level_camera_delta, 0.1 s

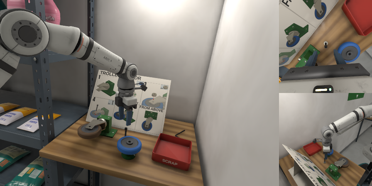R -31 361 670, 3 100 2, 56 0 -83, 55. Base. Camera 469, 3 32 95, 100 -10 0

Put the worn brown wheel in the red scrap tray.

R462487485508499490536 B500500500
